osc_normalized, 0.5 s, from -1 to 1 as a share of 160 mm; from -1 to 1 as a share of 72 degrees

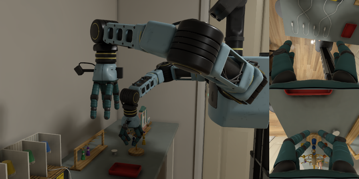R 444 -196 892, -2 -21 -98, 99 -13 1, 20, tips 19 -18 131, 19 18 131, -19 18 131, -19 -18 131. L 453 254 1131, 0 0 -100, 0 -100 0, 112, tips 19 66 131, 19 -66 131, -19 -66 131, -19 66 131. Base. Camera 267 1004 1290, 14 -98 -13, -99 -14 1

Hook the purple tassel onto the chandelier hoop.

[0.358, 0.334, -0.034, -0.003, 0.005, 0.582, 0.65, 0.000, 0.000, 0.000, 0.000, 0.000, 0.000, 0.000, 0.000, 0.000, 0.000, 0.000, 0.000, 0.002, 0.003, -0.001, 0.000, 0.000, 0.000, -1.00, 0.000, 0.000, 0.000, 0.000, 0.000, 0.000, 0.000, 0.000, 0.000, 0.000, 0.000, 0.000, 0.000, 0.000, 0.000]
